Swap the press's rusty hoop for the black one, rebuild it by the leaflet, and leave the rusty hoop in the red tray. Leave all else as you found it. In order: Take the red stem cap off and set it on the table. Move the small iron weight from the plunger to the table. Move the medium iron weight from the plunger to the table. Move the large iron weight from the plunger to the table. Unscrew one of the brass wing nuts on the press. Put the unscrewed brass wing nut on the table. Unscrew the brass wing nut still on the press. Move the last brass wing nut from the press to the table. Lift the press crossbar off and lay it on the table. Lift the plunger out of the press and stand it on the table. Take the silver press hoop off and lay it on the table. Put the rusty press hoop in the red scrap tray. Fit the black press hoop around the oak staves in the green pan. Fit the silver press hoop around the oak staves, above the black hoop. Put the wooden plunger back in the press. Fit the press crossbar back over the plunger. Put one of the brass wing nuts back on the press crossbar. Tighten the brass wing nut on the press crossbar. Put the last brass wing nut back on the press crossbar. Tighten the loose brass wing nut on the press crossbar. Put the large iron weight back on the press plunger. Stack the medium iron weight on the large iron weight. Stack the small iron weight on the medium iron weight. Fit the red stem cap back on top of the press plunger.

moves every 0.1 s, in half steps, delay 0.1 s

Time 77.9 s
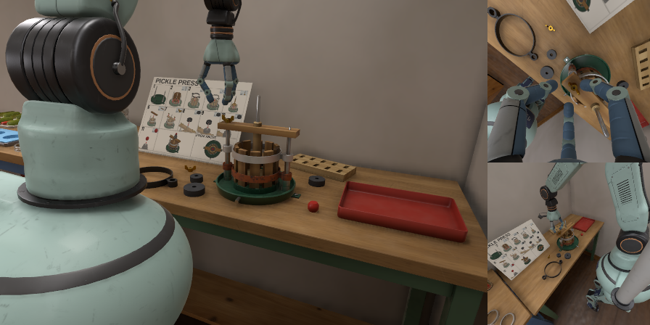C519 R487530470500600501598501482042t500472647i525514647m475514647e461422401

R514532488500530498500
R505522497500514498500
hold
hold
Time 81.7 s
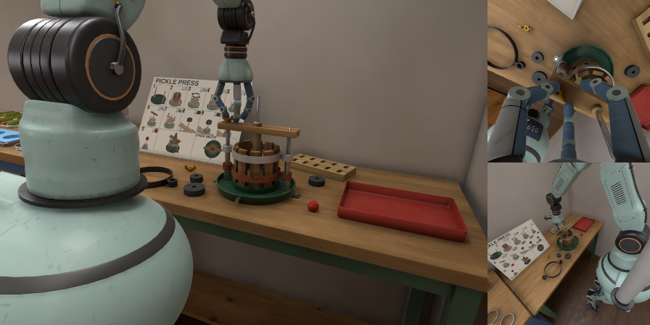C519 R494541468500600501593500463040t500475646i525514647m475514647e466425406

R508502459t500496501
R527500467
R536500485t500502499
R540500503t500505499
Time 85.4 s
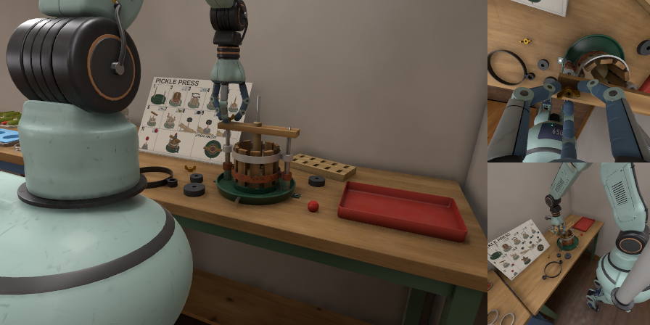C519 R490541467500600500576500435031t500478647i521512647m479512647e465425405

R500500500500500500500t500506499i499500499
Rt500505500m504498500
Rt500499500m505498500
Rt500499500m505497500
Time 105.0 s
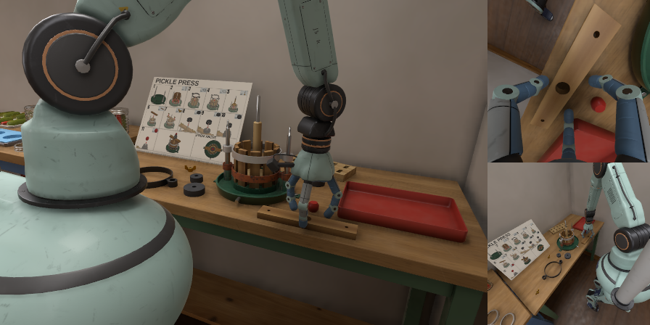C519 R538583412499600501540500592069t500459647i536521647m461523647e506443398

R492420513500488500500t500512500i489494500m511494500
R484408528500478500500t500505500i495497500m510494500
R476404539500470500500t500505500i495497500m505497500
R471404549500464500500t500501500i499499500m501499500
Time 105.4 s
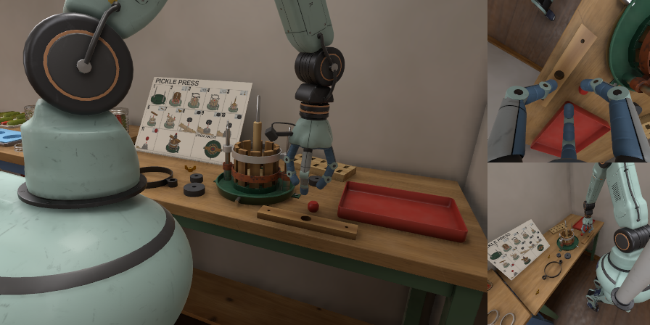C519 R535565416499600501529500596043t500471647i525515647m474515647e495432394

R470406554500458500500t500505499i494497498m504497498
R468410558500456500500t500501500i499500500m502499500
R466412560500454500500
R465414562500452500500
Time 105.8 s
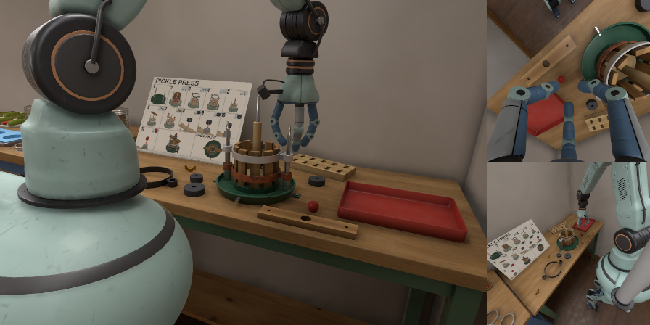C519 R529545428500600500498500600036t500474646i522513646m477513646e480423391

R463416566500452502500t500499500i501500500
R461420565500456502500
R460424569500458500500
R458428571502460500500
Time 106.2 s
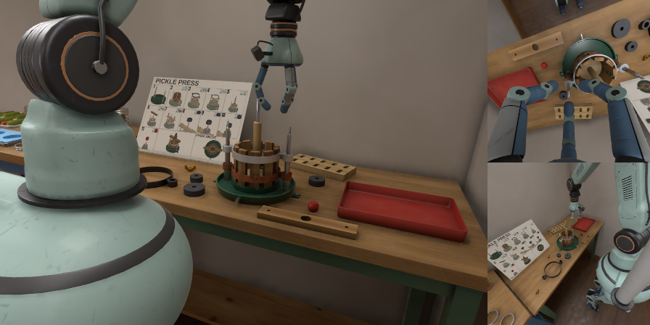C519 R520527442500600500464500593038t500473647i523513646m477514647e470419389

R458440571502466500500
R461458567500474500500
R473494549500482502500
R486526528502490502500
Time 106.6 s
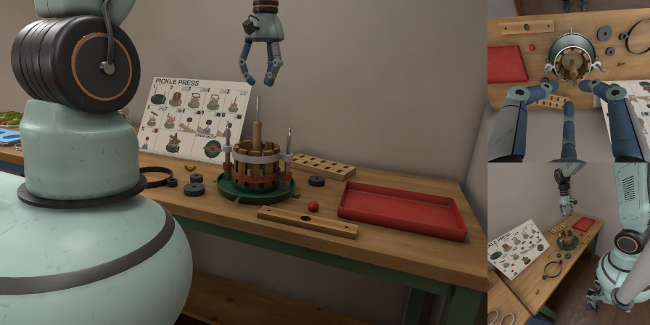C519 R512516456501600500443501582038t500473647i523513646m477514647e466419391

R495546509502496500500
R498556502
R500558500500500500500
R502560500
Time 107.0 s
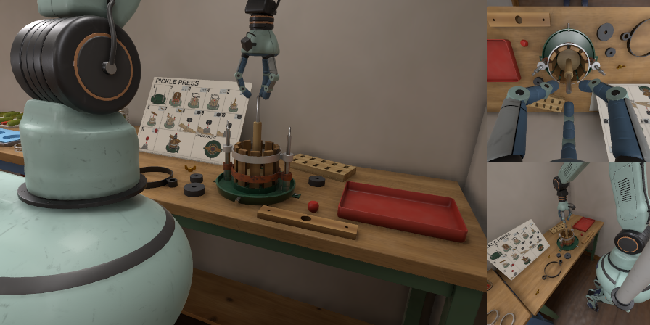C519 R510526459500600500440500580038t500473647i523513646m477514647e468421396

R502560500
R500558500
R500546500
R500536500
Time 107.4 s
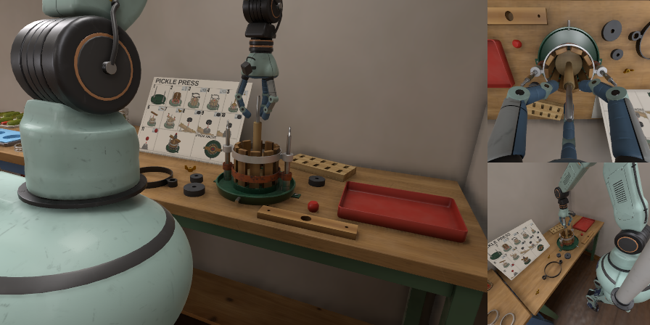C519 R511538459500600500440500580038t500473647i523513646m477514647e471424401

R500530500
R500524500
hold
hold
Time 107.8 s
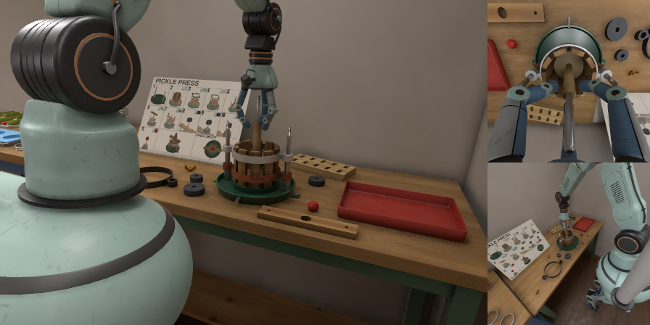C519 R511544459500600500440500580038t500473647i523513646m477514647e473426404

hold
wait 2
R500502500t500505500i496498500m505497500
hold
Rt500505500m505497500
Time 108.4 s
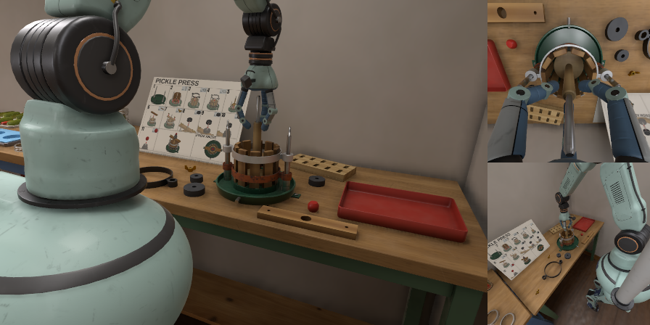C519 R511544459500600500440500580034t500475647i522513646m479513647e473426404

Rt500505500i496498500m505497499
Rt500505500i496498500m505497499
Rt500505500i496498500m505497500
Rt500505500i496498500
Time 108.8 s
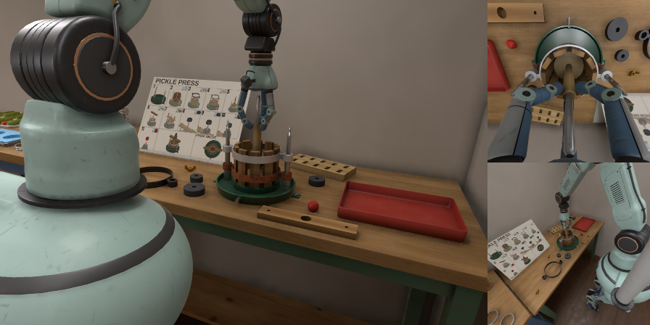C519 R511544459500600500440500580022t500482647i517510646m484509646e473426404

Rt500501500i496497500m504498500
Rt500503498i496497498m504498497
Rt500508496i490494494m510494494
Rt500513493i484491490m515491490
Rt500513494m515491491
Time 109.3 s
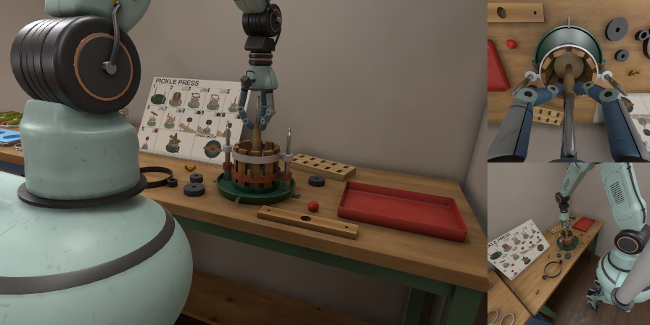C519 R511544459500600500440500580017t500483646i515509646m487508646e473426404

R502496500
R500484500
R500470500
R500456500
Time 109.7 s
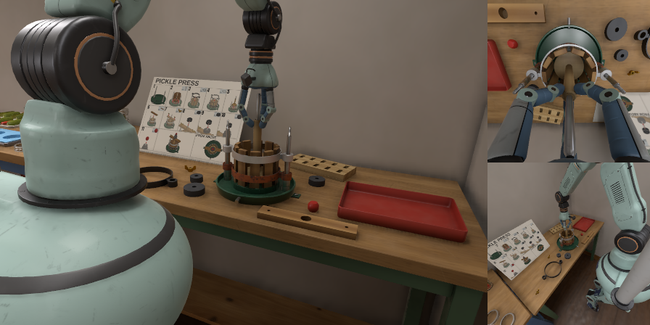C519 R511542459500600500440500580016t500484646i515509646m487507646e473426404

R500442500
R500436500
R500436500
R500436500
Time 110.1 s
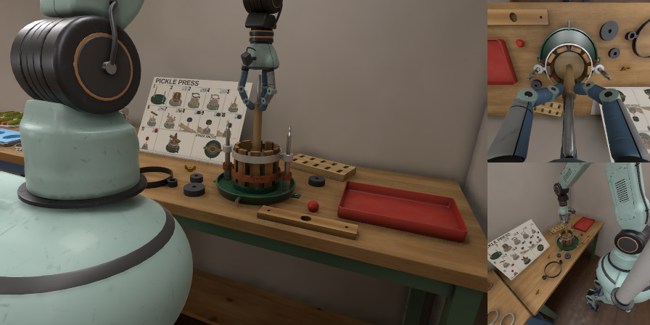C519 R511530459500600500440500580016t500484646i515509646m487507646e470423399

R500436500
R500438500
R500438502
R502438512
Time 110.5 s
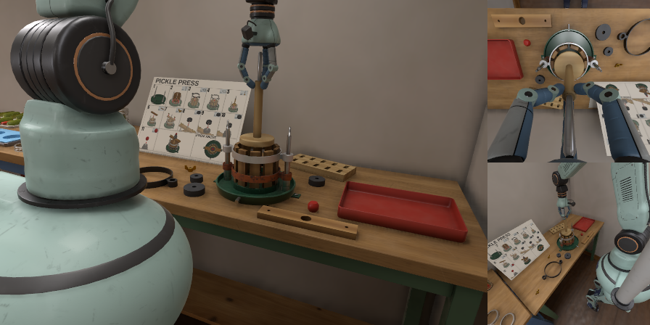C519 R511516459500600500441500580016t500484646i515509646m487507646e467420394

R504444527
R511468554
R516498577
R520526594
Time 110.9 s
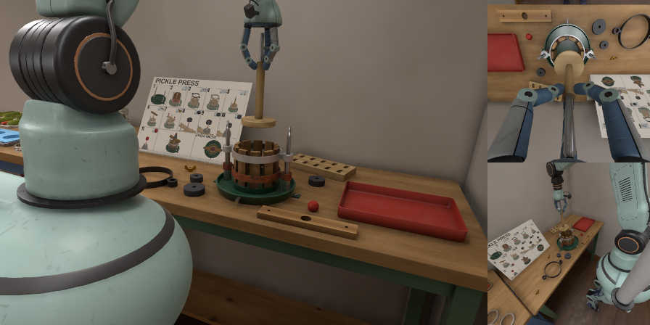C519 R512507467500600500441500580016t500484646i515509646m487507646e467420396

R519544595
R518560591
R517570585502500500500
R516582577
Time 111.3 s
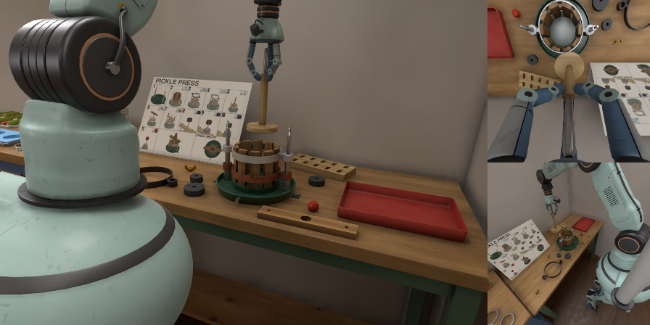C519 R516517487500600499440500580016t500484646i515509646m487507646e475432413

R513588566
R511596552
R509600538
R505586519
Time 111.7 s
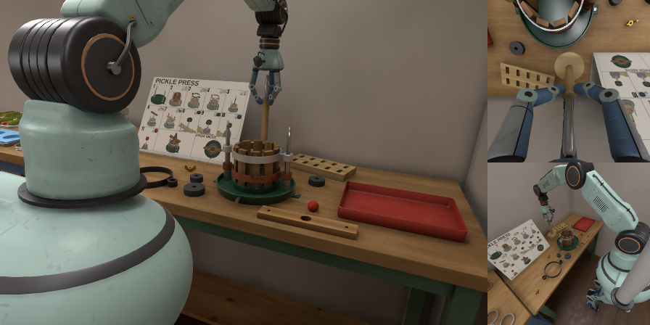C519 R519537501499600499440500580016t500484646i515509646m487507646e480448427

R501568506
R500546500i486490491m515493491
R500530500t500509496i489492494m512494494
R500514498t500503499i496497498m504498498
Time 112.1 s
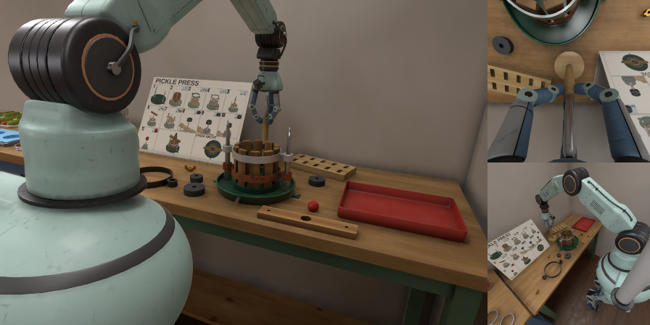C519 R520550503500600500440500580016t500484646i515509646m487508646e483455432

Rt500499500i500501500m499500500
R500502498t500497500i502502500m497501500
Rt500495500i504503500m496502500
R500502500t500492500i506503500m493504500
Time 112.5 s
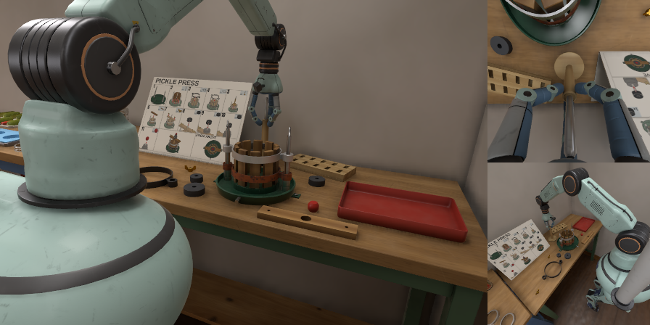C519 R520551502500600500440500580021t500482646i517510646m485509646e483456432

Rt500494500i504502500m493504500
Rt500497500
Rm499501500
hold
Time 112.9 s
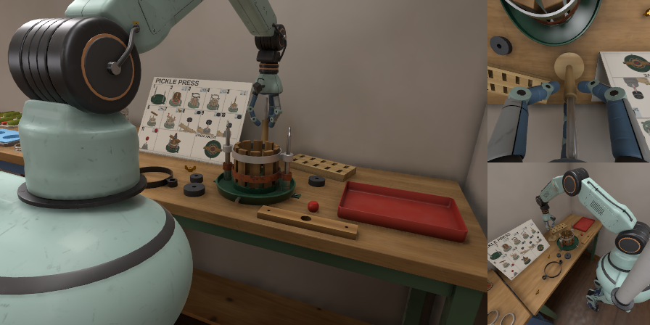C519 R520551502500600500440500580034t500475646i521513646m478513646e483456432

hold
R500486500t500487500i511506500m489506500
R500470500t500475500i522512500m479512500
R500456500t500465500i530517500m470517500
R500446500t500462500i534519500m466519500
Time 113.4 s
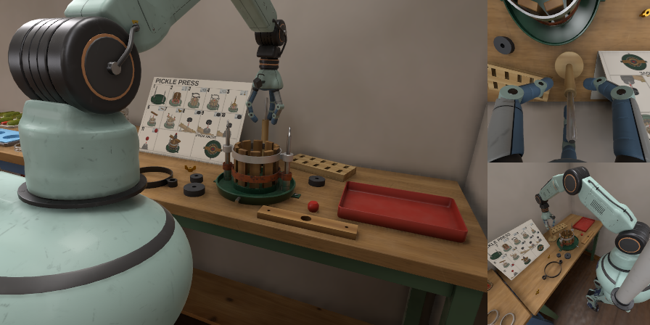C519 R520547502500600500440500580065t500458647i534520647m466520647e482455431

R500440500t500466500i528516501m471516501
R500440500i521512499m479512499
R500438500m489507499
R500440500t500497499i505503499
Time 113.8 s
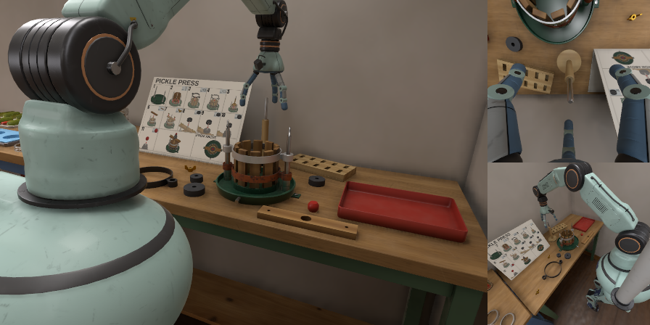C519 R520534502500600500441500580142t500419647i568539647m432539647e481450429

R500446498
R499458494
R496472485
R495482475
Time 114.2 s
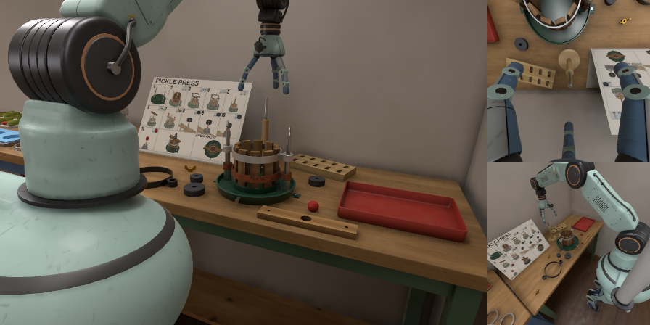C519 R519524501500600500441500580142t500418646i571541646m429541647e480447427

R494492469
R492498467
R492502467
R494504467
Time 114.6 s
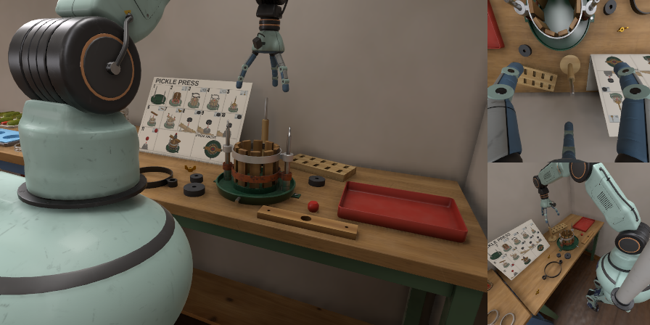C519 R518522495500600500441500580142t500418646i571541646m429541647e478441421

R494506467
R492506469
R492508469
R494510469
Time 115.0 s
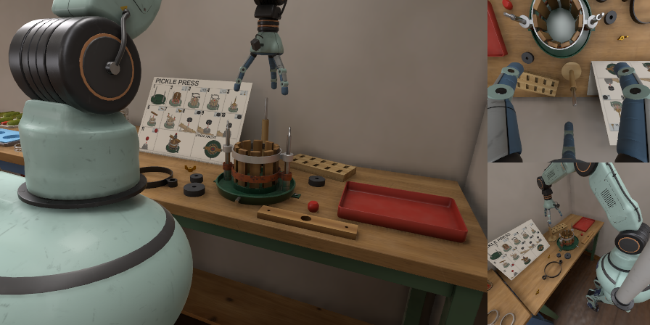C519 R516524488500600500441499580142t500418646i571541646m429541647e476436416

R494512467
R494510469
R494512469
R494512469
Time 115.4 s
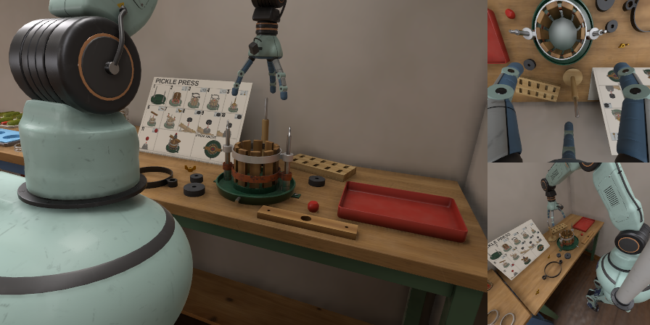C519 R515526481500600500440499580142t500418646i571541646m429541647e475432412

R494514471
R494516471
R494516471
R494516471
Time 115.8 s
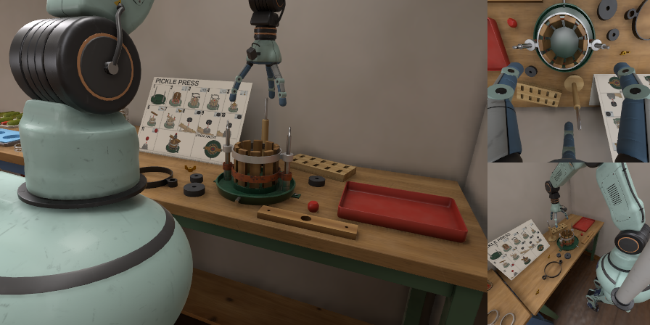C519 R514529474500600500440500580142t500418646i571541646m429541647e474429408

R494518471
R496520473
R496520473
R495520475
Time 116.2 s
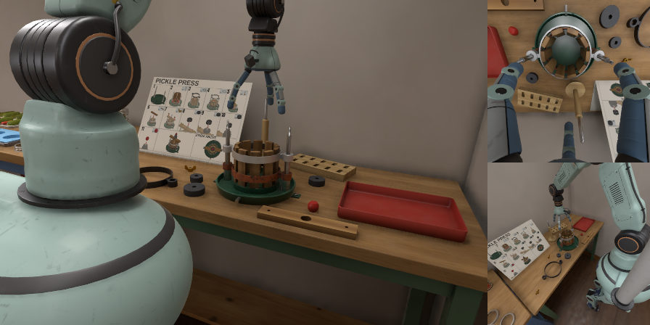C519 R512534468500600500440500580142t500418646i571541646m429541647e473427406

R493522475
R493526477
R497526479
R496528481
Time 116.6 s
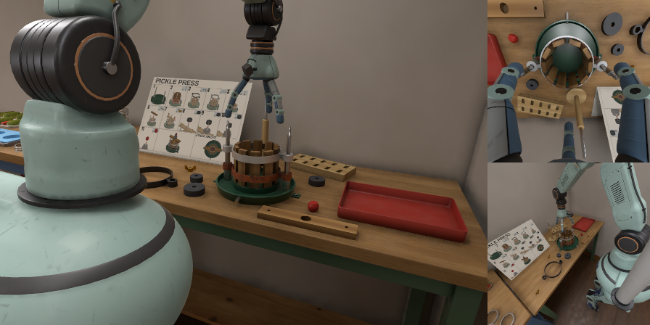C519 R511539462500600500440500580142t500418646i571541646m429541647e473426404

R496530483
R498532488
R499536492
R499540496
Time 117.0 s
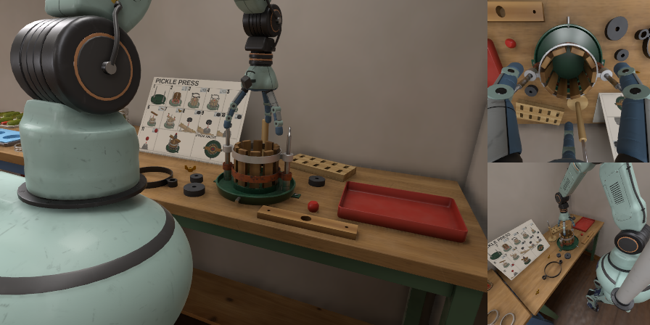C519 R511545459500600500440500580142t500418646i571541646m429541647e474427405

R500548498
R500552500
R500546500
R500536500
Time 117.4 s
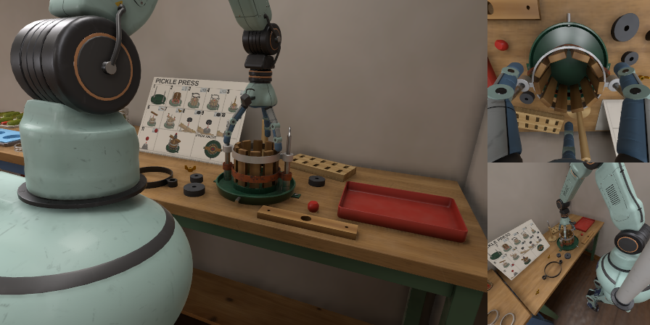C519 R511556459499600500440500580142t500418646i571541646m429541647e477431409

R500530500
R500522500
R500512500
hold
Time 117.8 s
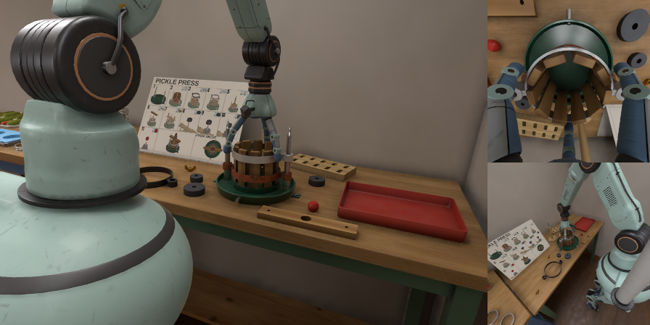C519 R511562459500600500440500580142t500418646i571541646m429541647e479434412

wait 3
R498500500t500506500i495497500m504497500
R498500502
R500500502500502498500t500506500m504498500
Rt500504500i496498500m504498500
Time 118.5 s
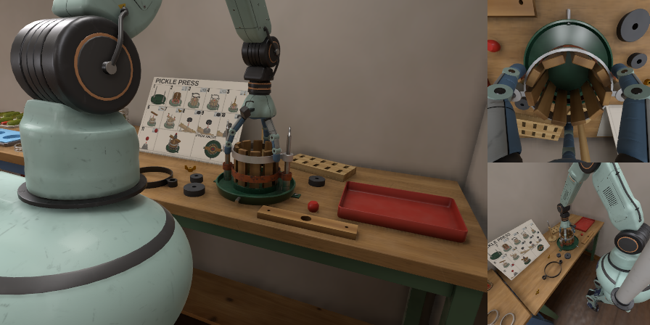C519 R510562459500600500440500580139t500422646i567539647m432539647e479434412

R500500500500500500500t500502501i496498500m504498500
Rt500498501i498499500m504498500
Rt500500501m499500500
Rt500506501i492495502m506496502
Rt500513502i485491503m514492503
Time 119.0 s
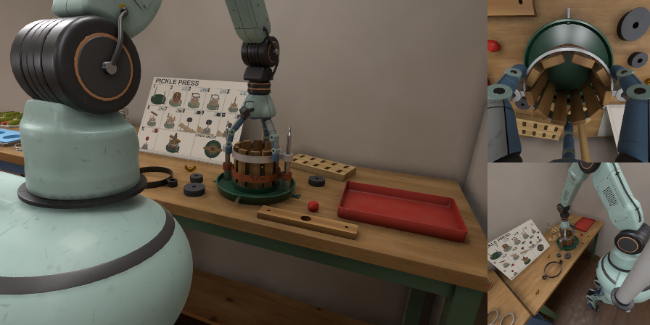C519 R510562459500600500441500581135t500423647i565538646m436537647e479434412

Rt500516502i479488503m520489503
R500498500
R500486500
R500472500m519489503
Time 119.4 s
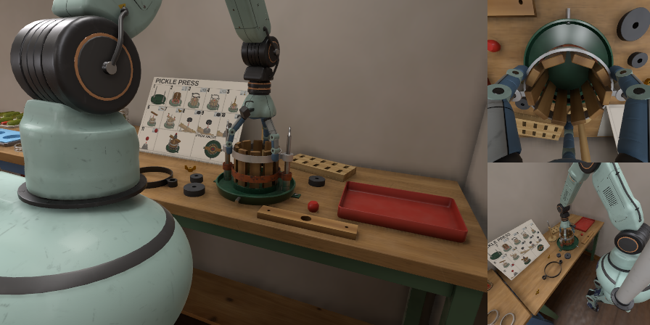C519 R510561459500600500441500581131t500426647i563537647m437536647e479434412

R500456500
R500442500
R500436500
R500438500
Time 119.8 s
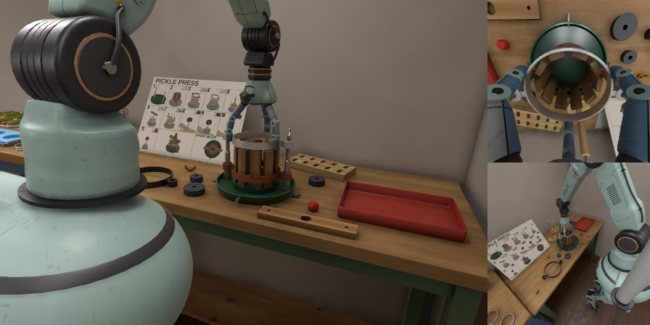C519 R510551459500600500441500581131t500426647i563537647m438536647e476430408

R500438500
R500436500
R498438500
R496440501
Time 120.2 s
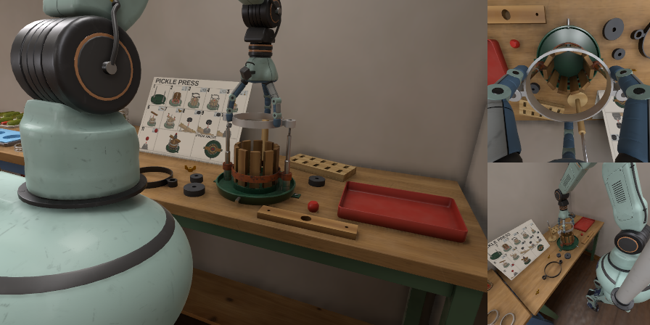C519 R510538459500600500441500581131t500426647i563537647m438536647e472425402

R481450509500496500500
R459464521498492500500
R433482535498490500500
R413498545500488500500
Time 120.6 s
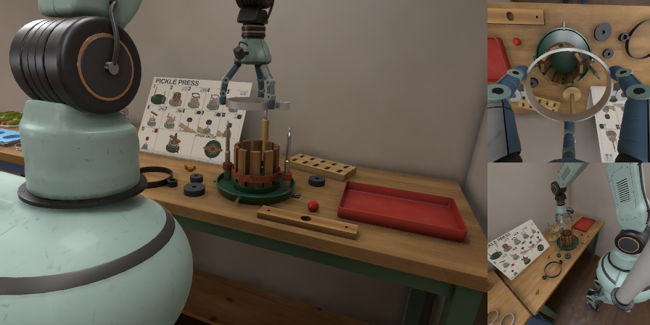C519 R504528462501600500438501578131t500426647i563537647m437536647e467422398

R405510548500484502500
R402518549500482502500
R407526548502480502500
R407528548502478500500t500514503m519490503
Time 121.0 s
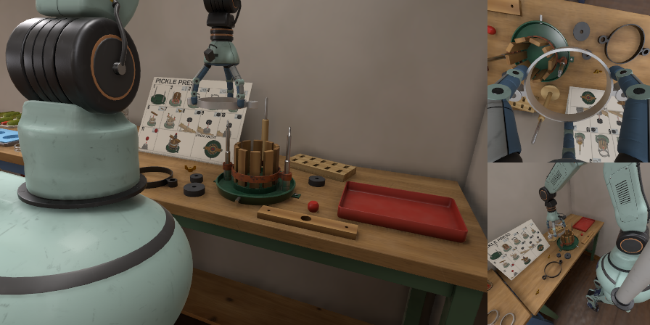C519 R484531472501600499429501570131t500426647i563537647m437536647e461423403

R407532546500478500500
R407534546500478502500
R407538546502478502500
R409540544502476502500
